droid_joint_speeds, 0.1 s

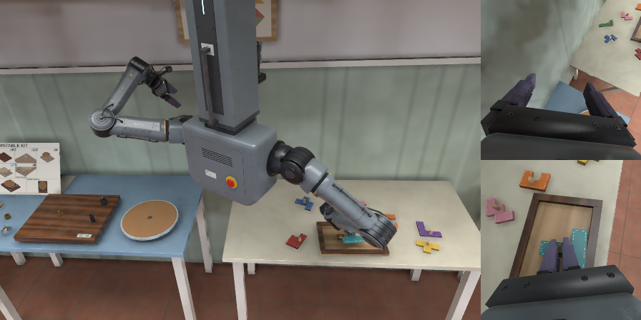R joints 4 63 -60 118 19 -72 -89, 367 -364 87, 49 -37 -79, -61 -79 0, 13. L joints 77 137 -41 125 -72 44 -121, 241 522 600, 61 -19 -77, -60 -75 -29, 94. Torso joints 772. Base. Camera -918 -750 1333, 66 51 -55, 58 -81 -6

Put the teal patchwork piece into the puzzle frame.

[-0.21, -0.11, 0.37, -0.17, -0.23, -0.01, 0.21, 1.00, 0.00, 0.00, 0.00, 0.00, 0.00, 0.00, 0.00, 0.00, 0.000, 0.000, 0.000, 0.00]
